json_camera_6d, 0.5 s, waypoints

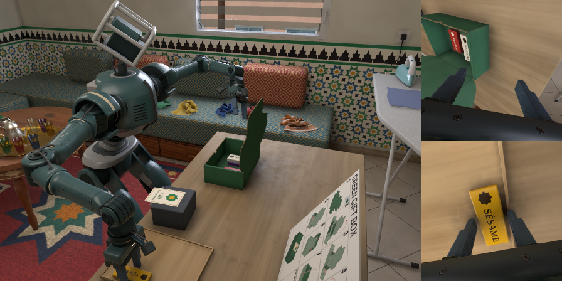R -211 347 848, 3 88 47, -34 45 -83, 51. L 134 -119 1459, 8 97 -21, 51 14 85, 80. Base. Camera 725, -2 -88 -47
{"right": {"position": [-0.211, 0.347, 0.848], "rotation": [0.941, 0.137, -0.310, -0.338, 0.451, -0.826], "gripper": 0.051}, "left": {"position": [0.134, -0.119, 1.459], "rotation": [-0.854, 0.179, 0.489, 0.514, 0.139, 0.846], "gripper": 0.080}, "base": [0.000, 0.000, 0.000]}

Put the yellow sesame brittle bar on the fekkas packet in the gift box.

{"right": {"position": [-0.211, 0.346, 0.847], "rotation": [0.941, 0.136, -0.310, -0.338, 0.450, -0.826], "gripper": 0.045}, "left": {"position": [0.134, -0.119, 1.459], "rotation": [-0.854, 0.180, 0.489, 0.514, 0.139, 0.846], "gripper": 0.080}, "base": [0.000, 0.000, 0.000]}
